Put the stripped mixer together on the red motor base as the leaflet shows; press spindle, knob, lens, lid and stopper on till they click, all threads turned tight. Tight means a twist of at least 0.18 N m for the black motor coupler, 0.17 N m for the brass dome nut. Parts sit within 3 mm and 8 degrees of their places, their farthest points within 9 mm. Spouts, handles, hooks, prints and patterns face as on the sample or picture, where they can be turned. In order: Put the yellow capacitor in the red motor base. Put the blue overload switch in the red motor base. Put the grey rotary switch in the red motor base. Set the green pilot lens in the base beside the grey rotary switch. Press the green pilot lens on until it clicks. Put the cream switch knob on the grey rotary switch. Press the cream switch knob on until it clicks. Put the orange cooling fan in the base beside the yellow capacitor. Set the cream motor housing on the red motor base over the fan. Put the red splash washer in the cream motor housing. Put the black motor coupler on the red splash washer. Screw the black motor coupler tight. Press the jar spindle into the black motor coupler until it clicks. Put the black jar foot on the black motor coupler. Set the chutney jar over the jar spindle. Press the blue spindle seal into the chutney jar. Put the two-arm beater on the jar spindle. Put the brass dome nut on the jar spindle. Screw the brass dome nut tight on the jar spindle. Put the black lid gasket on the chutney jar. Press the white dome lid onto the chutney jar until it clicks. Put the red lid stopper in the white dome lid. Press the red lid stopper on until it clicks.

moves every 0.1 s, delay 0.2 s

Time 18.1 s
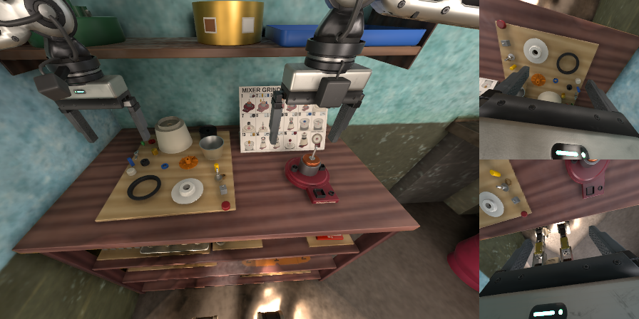C543 R532550315500600500600500505110e599506289 L432558327500600500400500495110e387514271 E497542

hold
R500503500 L500503500
R500510500e500509500 L500510500e500509500
R500518500e500518500 L500518500e500518500
R500521500e500522500 L500521500e500522500
R500517500e500519500 L500517500e500519500
R500510500e500512500 L500510500e500512500
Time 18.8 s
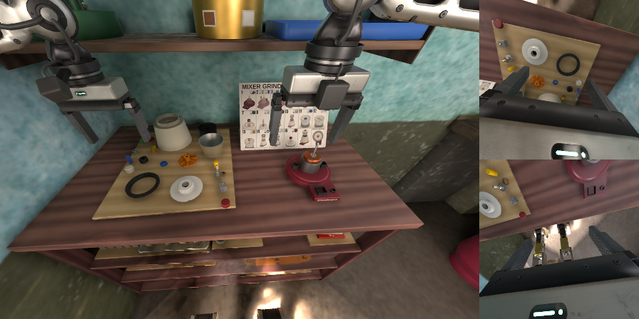C543 R533551315500600500600500505110e599506289 L432558327500600500400500495110e387514271 E497542

hold
hold
hold
hold
B500500499
B500500493
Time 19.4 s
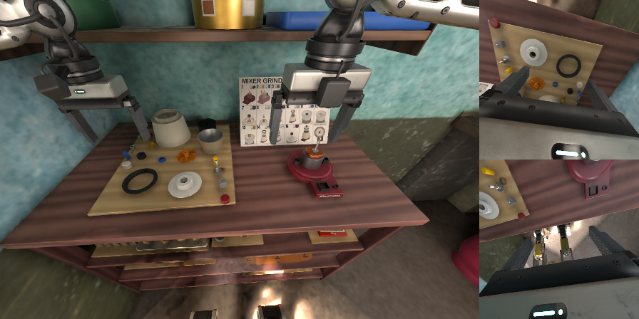C543 R532550315500600500600500505110e599506289 L432558327500600500400500495110e387514271 E497542

B500500483
B500500471
R501500500 L501500500 B500500459
B500500449
R501500500 L501500501 B500500440
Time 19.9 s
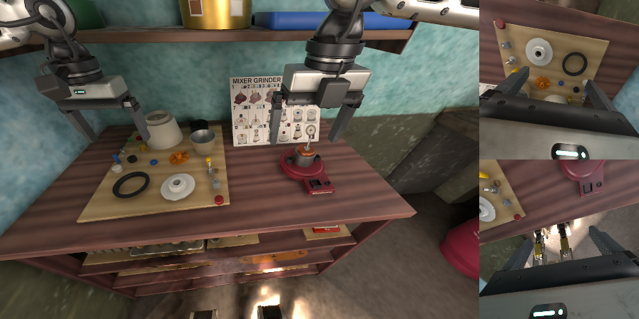C543 R533550315500600500600500505110e599506289 L432558327500600500400500495110e388514271 E497542

L501500501 B500500433
R501500500 B500500427
B500500423
B500500421
B500500421
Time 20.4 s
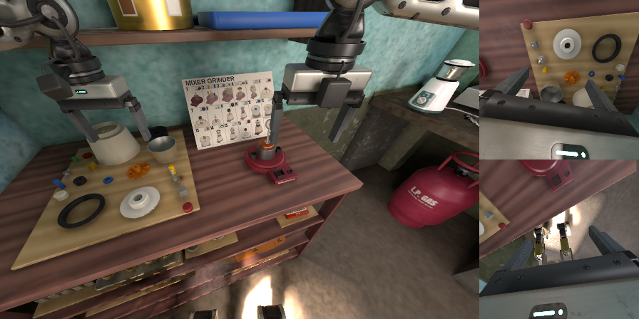C543 R533550315500600500600500505110e599506288 L432558327500600500400500495110e388514272 E497542

B500500422
B500500425
B500500430
B500500437
B500500445
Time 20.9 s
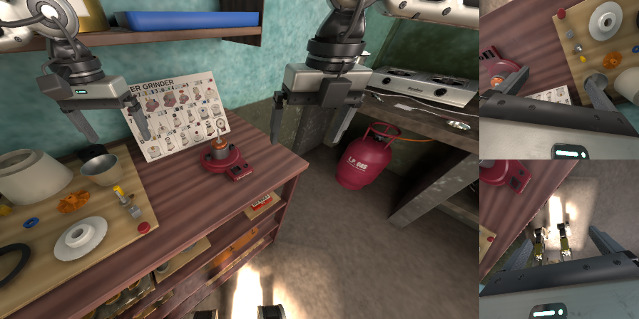C543 R533550315500600500600500505110e599506288 L432558327500600500400500495110e388514272 E497542

B500500455
B500500466
R499500500 L499500499 B500500477
B500500489
R498500500
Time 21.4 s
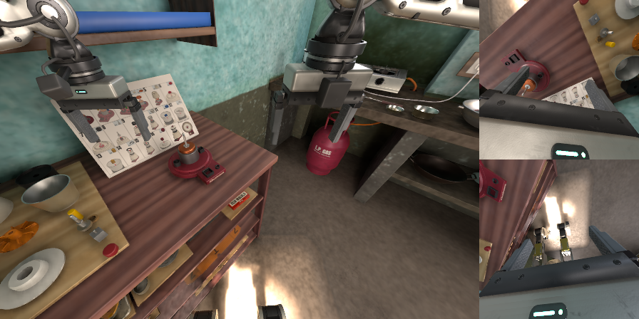C543 R533550315500600500600500505110e599506289 L432558327500600500400500495110e388514272 E497542

R499500500 L499500500
hold
hold
hold
E512500
E538499
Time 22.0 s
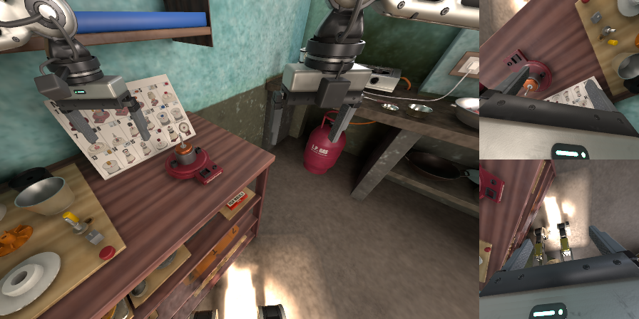C543 R533550315500600500600500505110e599506289 L432558327500600500400500495110e387514271 E497542

E572499
E603498
E622498
E624498
E609498
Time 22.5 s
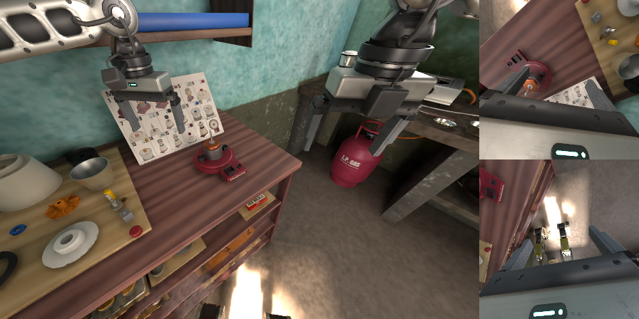C543 R557550301500600500597500475110e612506256 L464558343500600500403500525110e405514303 E514542

E577498
hold
hold
hold
hold
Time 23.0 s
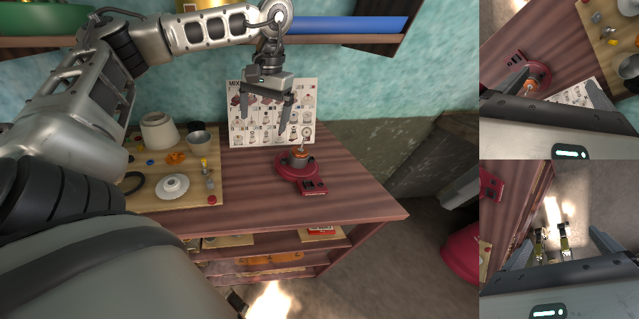C542 R583550269500600500575500434110e613506203 L520558348500600500425500566110e449514338 E541542

hold
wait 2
L496505501499498501460
L491511502498495502460
L484521504496491503460
L478529506495487503462
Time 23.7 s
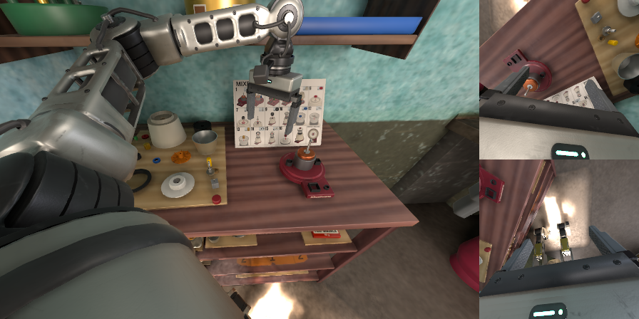C542 R584550268500600500574500433110e612506202 L520559348499600499424500565092e449515339 E542542

L473535507494484504500
L472536507493483504500
L472536507492483504500
L472534507492484503500
L473530507492484503500
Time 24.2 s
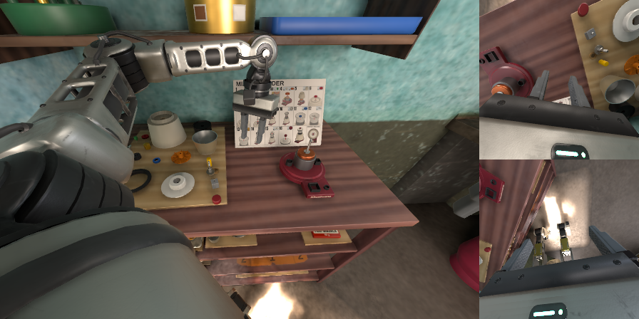C542 R584550268500600500574500433110e612506202 L507576351494599487410500543039e440524339 E542542

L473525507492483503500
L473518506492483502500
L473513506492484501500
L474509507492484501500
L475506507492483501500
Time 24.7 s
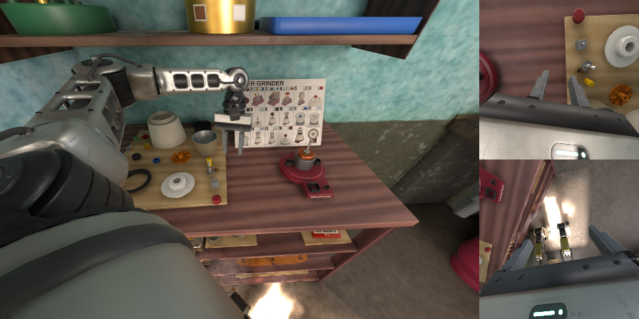C542 R584550268500600500574500433110e612506202 L493589354496596471401500513039e430530336 E542542

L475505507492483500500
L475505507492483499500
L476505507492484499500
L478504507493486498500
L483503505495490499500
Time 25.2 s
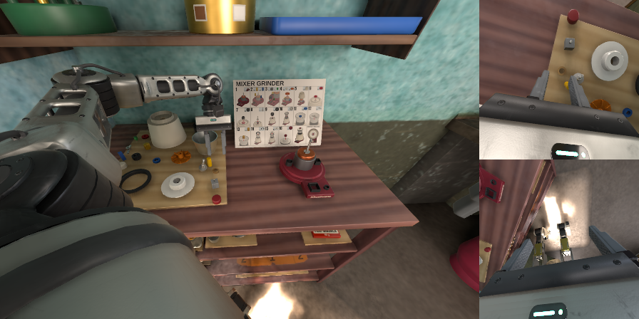C542 R584550268500600500574500433110e612506202 L478593359509589456402500479039e423533332 E542542

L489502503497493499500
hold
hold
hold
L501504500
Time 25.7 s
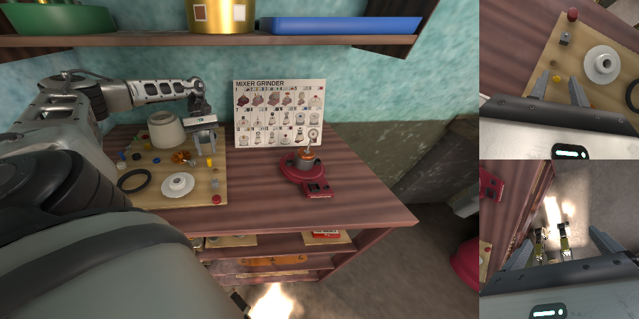C542 R584550268500600500574500433110e612506202 L473594360516587453405500468039e420534330 E542542

L501510501499500501500
Re500500500 L500516501e506499504
L500520500
L500516500
L500512500
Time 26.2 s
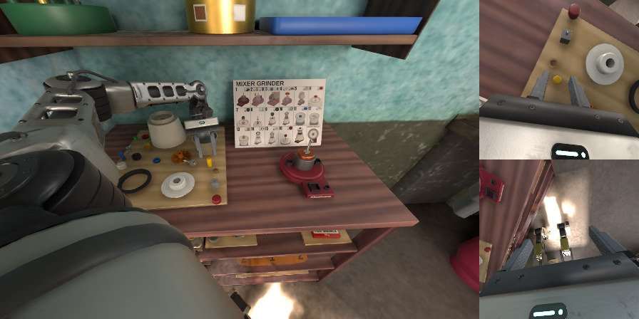C542 R584550268500600500574500433110e612506202 L473599360515586452405499469039e422534331 E542542

hold
hold
hold
L500500500500500500461
hold
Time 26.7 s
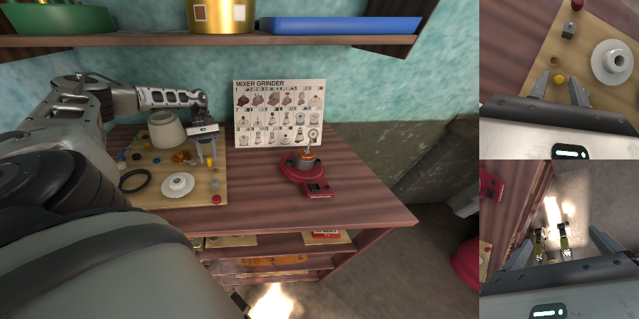C542 R584551268500600500574500433110e612506202 L473603360515586452405499469039e423535332 E542542

hold
hold
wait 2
L501496500
L504491500500498500500
L512486499500494500500
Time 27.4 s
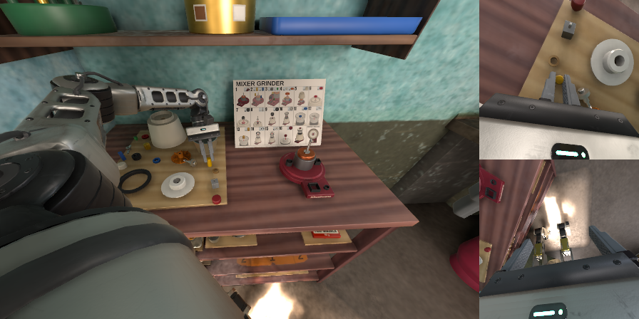C542 R584551268500600500574500433110e612506202 L473603360515586452405499469015e423535332 E542542

L521485498500490500500
L531488498500486500500
L537491498500482499500
L539493498500481499500
L539493498500481499500
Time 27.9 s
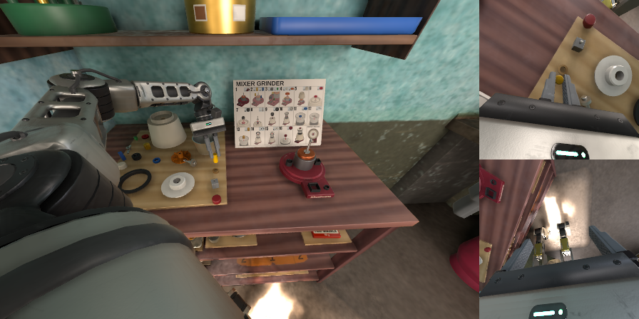C542 R584550268500600500574500433110e612506202 L484596360523586455412499453015e423534332 E542542

L539493498500481500500
L539493499500480500500
L539493499501481500500e511493505
L539493499501481500500
L538493498500481499500
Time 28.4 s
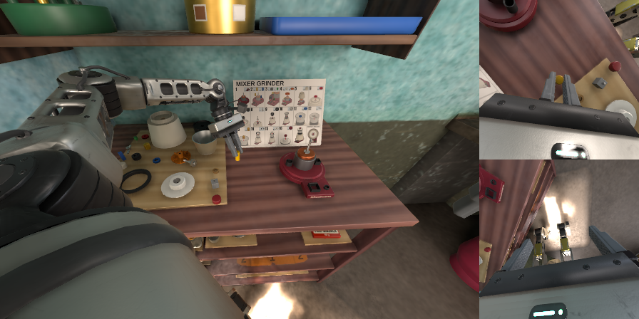C542 R584550268500600500574500433110e612506202 L504593359537586466434499425015e428532335 E542542

L538493499500480499500
L538493499500480500500
L538493499500481500500
L537493499500481500500
L537492499500481500500
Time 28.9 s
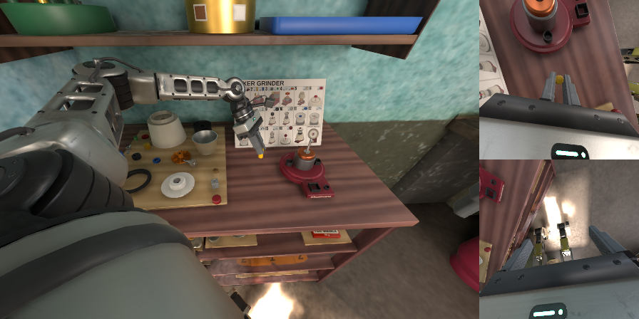C542 R584550268500600500574500433110e612506202 L525589358547587482464500407015e436529338 E542542

L537493499500481500500
L535496499500482500500e528487505
L527504500500485499500
L518510500500489499500
L509513500
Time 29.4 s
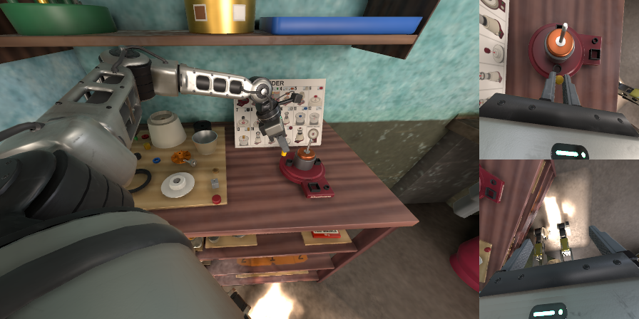C542 R584550268500600500574500433110e612506202 L544586357550587498496500400015e449524341 E542542

L503510500500498500500
L500506500
L500502500
hold
hold
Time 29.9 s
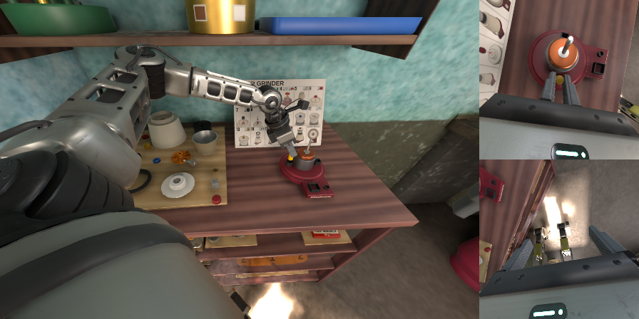C542 R584551268500600500574500433110e612506202 L548591357550586502504500400015e452525341 E542542

L500502501
L500505501500500501500
L500509501
L499512500
L499513500
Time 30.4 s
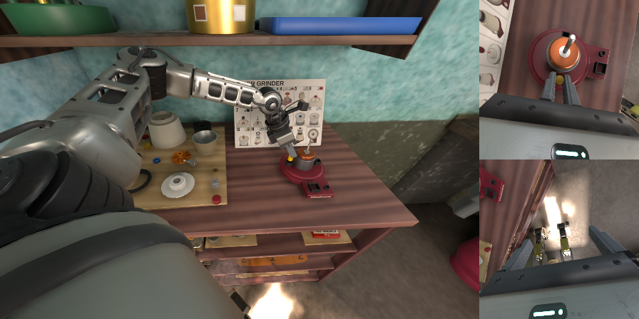C542 R584551268500600500574500433110e612506202 L548593358550587502504500400015e453525341 E542542

L500513500
L500515500
L500516500
hold
L499508500
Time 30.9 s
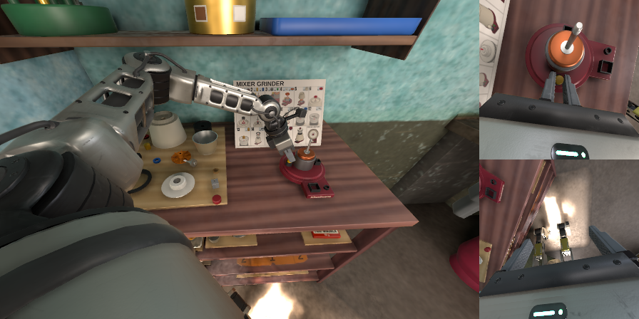C542 R584551268500600500574500433110e613507202 L548598358550586502504500400015e454528342 E542542

L499505500
L500503500
L500502500
hold
hold
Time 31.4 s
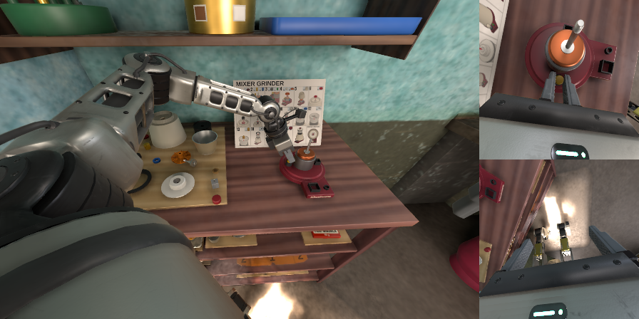C542 R584551268500600500574500433110e612506202 L548598358550586502504500400015e453528342 E542542

L500502500500500501514
hold
hold
hold
L499497500
L500493500
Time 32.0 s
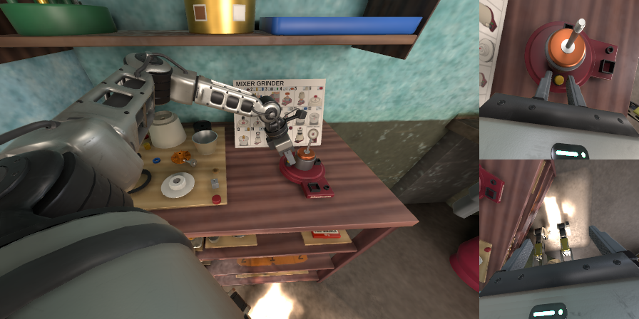C542 R584551268500600500574500433110e612506202 L548598358549587502504500400029e454528342 E542542

L500485500
L500477500
L493475501
L483478502500498502500e485488496
L469486503500496504506
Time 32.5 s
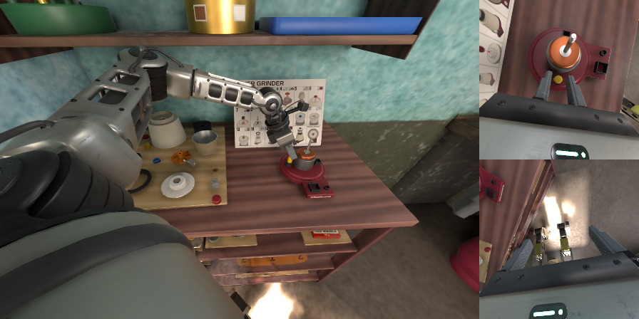C542 R584551268500600500574500433110e612506202 L547590358549587502504500400029e451525341 E542542

L456494504499494506500
L446501506499493507500
L443502506499492507500
L443502505499492507500
L443502505499493507500
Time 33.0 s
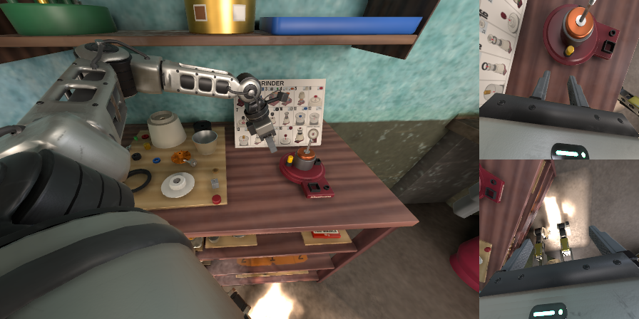C542 R584550268500600500574500433110e612506202 L523586360540591506515500401035e433524336 E542542

L443503506498493507500
L442503506498492507500
L443502505498492507500
L443501505498492508500
L442502505497493508500
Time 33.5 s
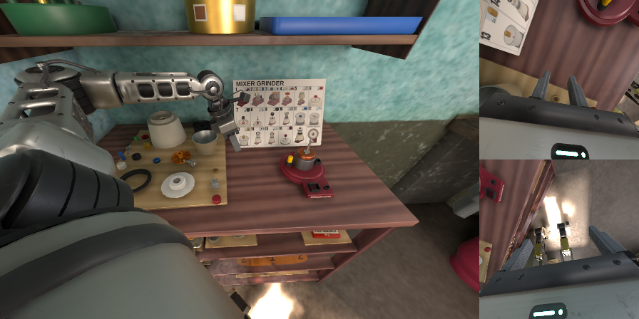C542 R584550268500600500574500433110e612506202 L493587363528596509529500404035e413532325 E542542

L442502506497493507500
L442502506497492507500e482520477
L443503505498492507500e484520478
L444504505497493507500
L444506505497493507500
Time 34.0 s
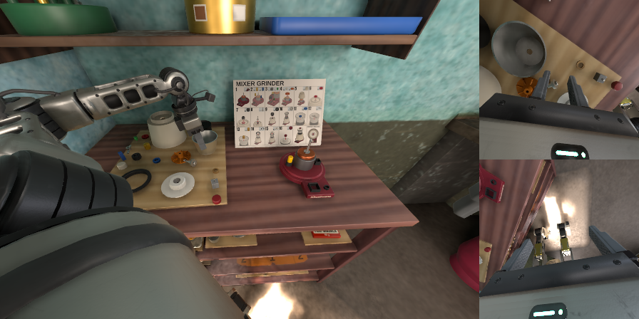C542 R584550268500600500574500433110e612506202 L462588366515599507542500409035e402542313 E542542

L444507504497492507500
L444506504497492507500
L445506504496492506500e494507488
L445506505496493506500e496506491
L444505505496493506500e497503494
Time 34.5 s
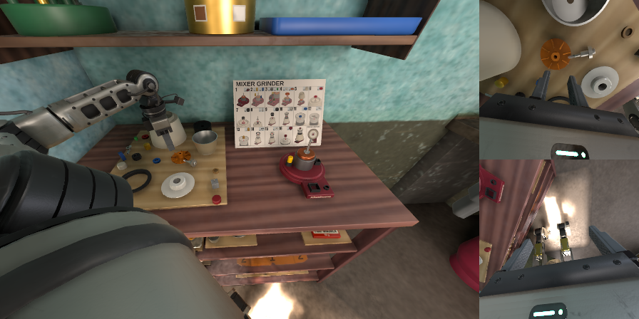C542 R584551268500600500574500433110e612507202 L432592368503600502554500416035e397547304 E542542

L444504504496492506500e498500496
L444503503496492506500e499498499
L444501504496493506500e501496504
L446497504496493506500
L451490505496494505500
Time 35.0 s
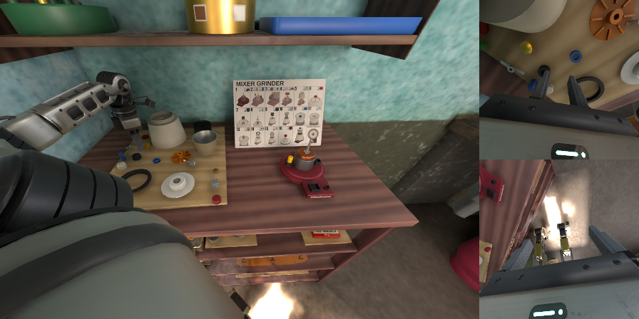C542 R584550268500600500574500433110e612506202 L402594370493600493565500424035e396547303 E542542

L461487503497495504500
L475488502498497503500
L487492502499498503500
hold
L499499501
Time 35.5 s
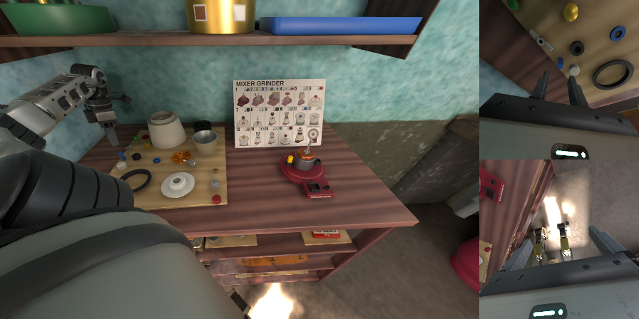C542 R584551268500600500574500433110e612506202 L384588372487598487572500430035e398543307 E542542

hold
hold
L501504499500499500500
L501510499500497499500
L501518498501495499500
L501524497501494499500
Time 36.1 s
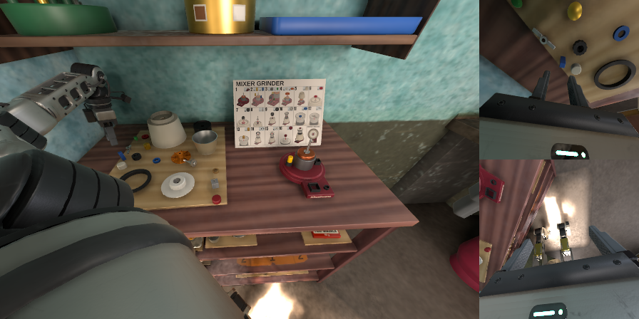C542 R584551268500600500574500433110e612506202 L384590371488598487573500432035e398543307 E542542

L501526497500495500500e499506496
L501524499500497500500e501507500
L501518500
L500512500
hold
